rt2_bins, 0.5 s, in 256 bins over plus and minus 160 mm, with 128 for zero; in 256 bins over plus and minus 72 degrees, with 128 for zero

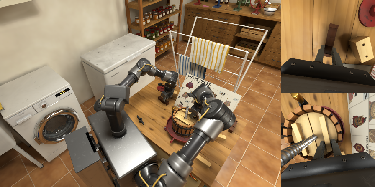R 575 15 957, -5 19 -98, 97 25 0, 24. L 604 336 834, -3 20 -98, 99 13 0, 24. Base. Camera -53 -415 1825, 36 64 -68, 84 -53 -6

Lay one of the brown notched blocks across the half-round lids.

0 133 119 157 129 129 121 199 128 128 128 128 128 128 199 128 128 128
